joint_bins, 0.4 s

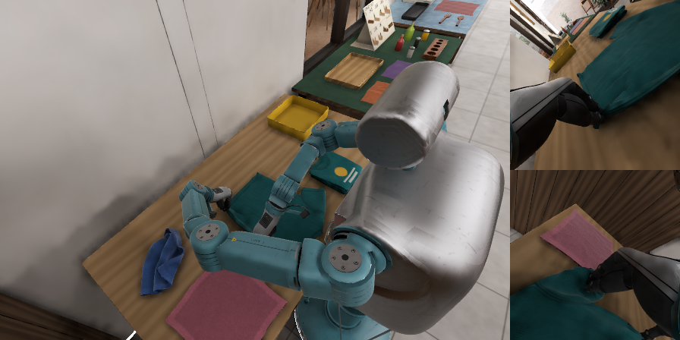R joints 70 2 -92 100 51 -57 21, 325 164 887, 0 1 -100, 18 98 1, 0, tips 14 43 125, 22 49 125, 3 50 126. L joints 83 24 -102 54 128 -55 -78, 559 125 845, 0 1 -100, 0 100 1, 0, tips 14 -39 126, 21 -52 126, 4 -50 125. Torso joints 319. Base. Camera 57 464 1719, 45 -48 -75, -78 -62 -7

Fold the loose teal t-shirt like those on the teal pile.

138 156 131 151 161 134 89 0 128 128 128 128 128 128 128 128 128 131 124 128 132 125 130 137 0 128 128 128 128 128 128 128 128 128 128 128 128 128
